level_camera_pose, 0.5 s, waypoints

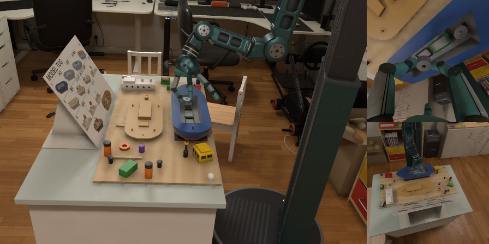R 59 589 1180, 15 98 -13, 90 -8 42, 92, tips 0 -33 153, 13 7 154, -99 57 134. Base. Camera 716, 3 51 86, 100 -6 0
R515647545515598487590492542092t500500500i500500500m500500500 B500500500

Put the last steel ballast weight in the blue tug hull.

R519651528517598489588490547077t500512496i490495495
